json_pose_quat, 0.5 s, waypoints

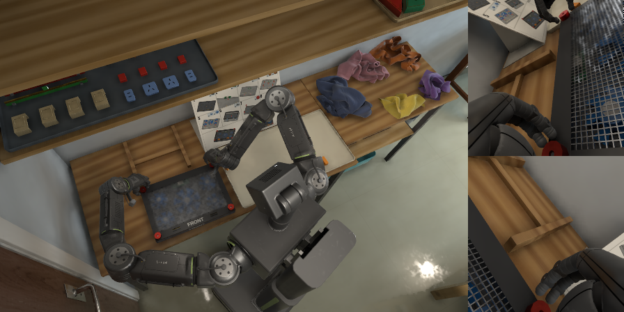R 454 -87 53, -1 0 -100, 100 -7 -1, 31, tips 12 17 105, 20 60 105, 4 61 106, -8 34 52, -18 34 46. L 566 200 52, -1 1 -100, -20 98 1, 32, tips 12 -17 104, 20 -61 106, 5 -61 105, -9 -36 48, -18 -34 44. Base. Camera -42 341 1362, 31 -36 -88, -70 -71 4
{"right": {"position": [0.454, -0.087, 0.053], "rotation": [0.002, -0.730, -0.684, 0.006], "gripper": 0.031, "thumb": [0.012, 0.017, 0.105], "index": [0.020, 0.060, 0.105], "middle": [0.004, 0.061, 0.106], "ring": [-0.008, 0.034, 0.052], "little": [-0.018, 0.034, 0.046]}, "left": {"position": [0.566, 0.200, 0.052], "rotation": [0.003, 0.098, -0.995, -0.007], "gripper": 0.032, "thumb": [0.012, -0.017, 0.104], "index": [0.020, -0.061, 0.106], "middle": [0.005, -0.061, 0.105], "ring": [-0.009, -0.036, 0.048], "little": [-0.018, -0.034, 0.044]}, "base": [0.000, 0.000, 0.000]}

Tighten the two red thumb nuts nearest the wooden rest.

{"right": {"position": [0.454, -0.089, 0.052], "rotation": [0.002, -0.385, -0.923, 0.001], "gripper": 0.035, "thumb": [0.012, 0.015, 0.105], "index": [0.020, 0.063, 0.105], "middle": [0.005, 0.063, 0.106], "ring": [-0.008, 0.034, 0.055], "little": [-0.018, 0.034, 0.048]}, "left": {"position": [0.565, 0.197, 0.054], "rotation": [0.003, 0.546, -0.838, -0.002], "gripper": 0.035, "thumb": [0.012, -0.015, 0.104], "index": [0.020, -0.063, 0.106], "middle": [0.005, -0.063, 0.105], "ring": [-0.008, -0.034, 0.053], "little": [-0.018, -0.033, 0.048]}}
